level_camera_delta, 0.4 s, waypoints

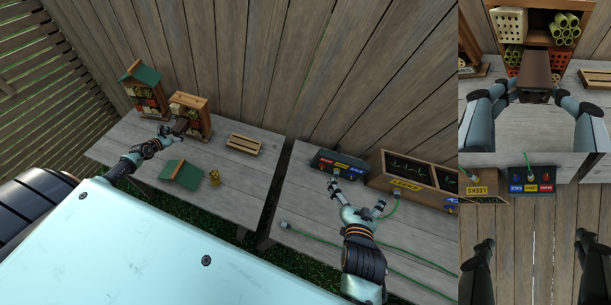R 414 544 214, 45 28 85, -89 7 45, 126, tips 0 -75 146, 12 74 147, -12 74 147. L -266 676 580, 34 46 82, 92 1 -38, 44, tips 0 30 145, 12 -31 146, -12 -31 146. Base. Camera 841, 0 83 56, 100 0 0

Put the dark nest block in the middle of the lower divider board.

R500500500t500500500i500500500m500500500 L511500524500500500485t500476492i500520495m500520495 B500500500
